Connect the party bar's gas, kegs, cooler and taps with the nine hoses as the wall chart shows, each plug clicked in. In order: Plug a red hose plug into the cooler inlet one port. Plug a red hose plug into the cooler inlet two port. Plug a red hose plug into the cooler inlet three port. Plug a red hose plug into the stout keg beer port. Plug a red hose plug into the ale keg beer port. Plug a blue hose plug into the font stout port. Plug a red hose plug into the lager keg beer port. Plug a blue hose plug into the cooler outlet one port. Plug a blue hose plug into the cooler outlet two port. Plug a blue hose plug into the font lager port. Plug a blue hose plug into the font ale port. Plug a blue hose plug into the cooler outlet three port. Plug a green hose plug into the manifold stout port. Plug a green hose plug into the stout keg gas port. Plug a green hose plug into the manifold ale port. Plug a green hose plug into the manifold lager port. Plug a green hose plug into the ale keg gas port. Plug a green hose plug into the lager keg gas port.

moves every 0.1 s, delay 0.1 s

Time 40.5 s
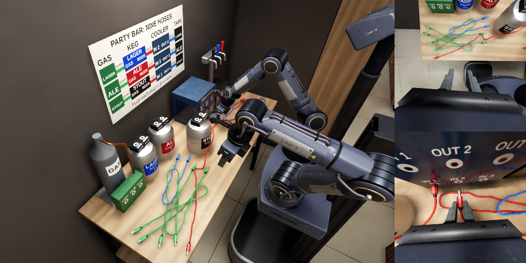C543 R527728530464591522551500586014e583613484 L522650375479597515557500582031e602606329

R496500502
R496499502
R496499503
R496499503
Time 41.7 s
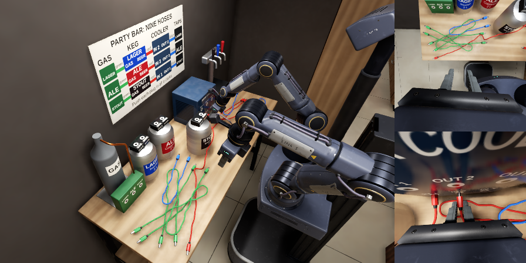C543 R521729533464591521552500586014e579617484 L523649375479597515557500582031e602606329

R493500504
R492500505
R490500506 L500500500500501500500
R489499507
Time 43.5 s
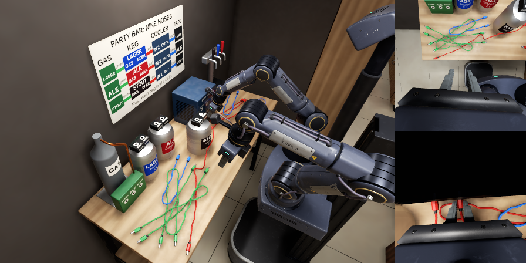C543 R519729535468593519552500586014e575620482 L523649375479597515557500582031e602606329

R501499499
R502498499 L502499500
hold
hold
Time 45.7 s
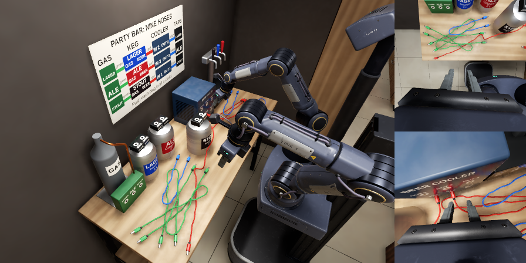C543 R530705537472592526569501573031e586607471 L522650375479597515557500582031e602606329

R524473528499518498500e496502493
R525478530499518499500
R525482531499518499500
R526486532499518499500
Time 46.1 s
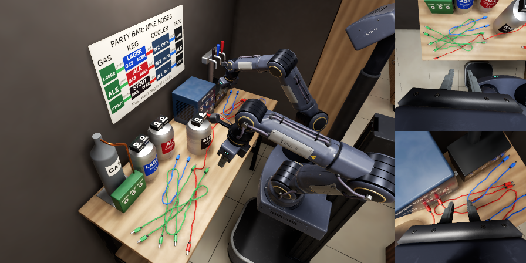C543 R541693551483594531588500548031e585608469 L522650375479597515557500582031e602606329

R527489532499519499500
R527493532499519500500
R526497531500518500500
R526501530501518500500e489513515
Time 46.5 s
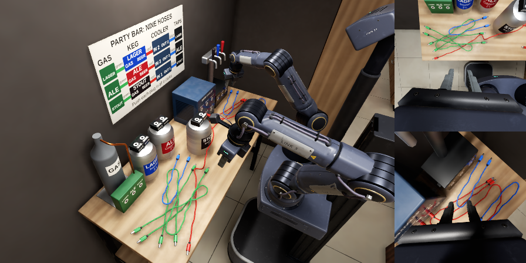C543 R551690563492594533597500525031e583610473 L522650375479597515557500582031e602606328

R526504530501518500500e488515516
R525507528501518500500
R526510527501518500500
R524513525502518500500
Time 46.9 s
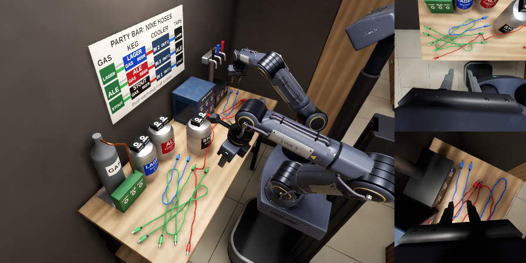C543 R563693577502594535600499495031e578617483 L523649375479597515557500582031e602606328

R524517523502519500500
R522521521502518500500
R521523519503518499500
R519527517503518499500
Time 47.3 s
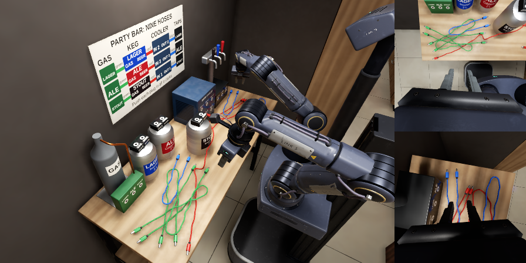C543 R571701585511593535596499471031e575624489 L523649375479597515557500582031e602606328

R517530514503518499500e485531514
R515534511503518499500e485534513
R513536508502517499500e487535513
R510537504502517500500
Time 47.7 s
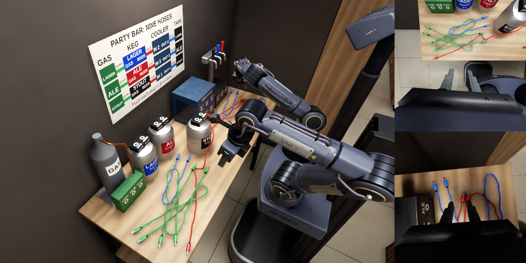C543 R578715591523591534584499446031e568637495 L523650375479597515557500582031e602606328

R507535502501515500500
R503529500501509500500
R501521500
R501510499500500500500
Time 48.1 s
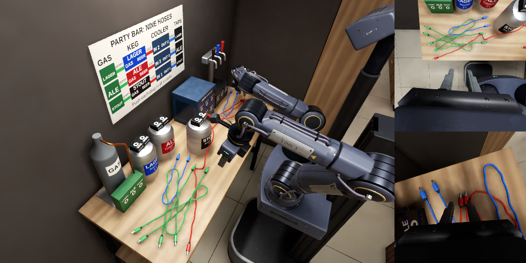C543 R580729592529590531574500432031e565650500 L523649376479597515557500582031e602606328

R501503499
hold
hold
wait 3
R494505496500503500493
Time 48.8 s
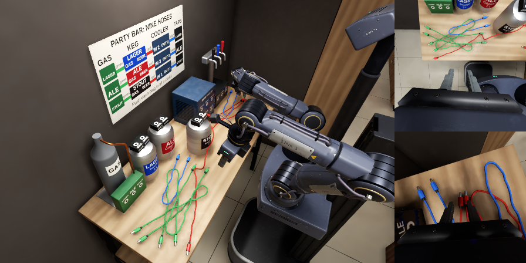C543 R580730592529591531574500433031e565651500 L523649375479597515557500582031e602606328

R488510493500505500500
R490508495
R497502498
R501500499500501501500
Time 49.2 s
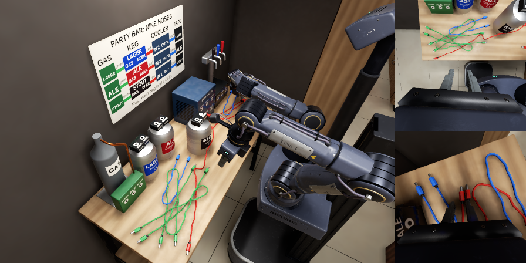C543 R576733590531590530571499429024e563654499 L522650375479597515557500582031e602606328

R500500499
R497503498500502500500
R494506496500502500500
R495507497
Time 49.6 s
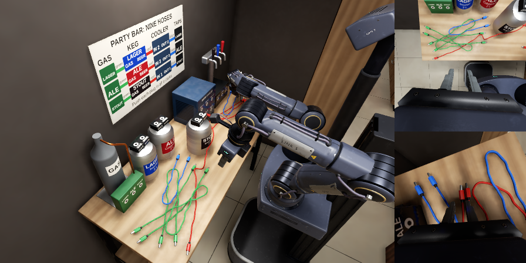C543 R575735589531591529569500428024e563654499 L523649375479597515557500582031e602606328

R498506499
R501506500
R501506500
R501506500500501500500
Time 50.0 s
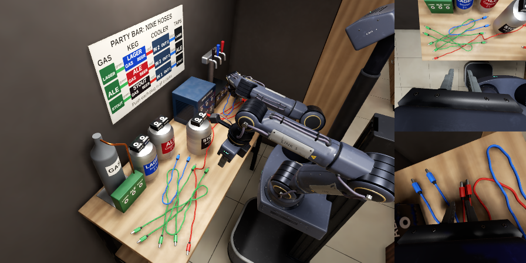C543 R574737589531591529569500427024e562657499 L523649375479597515557500582031e602606328

R501506500
R500505500
R499503501
R498501503
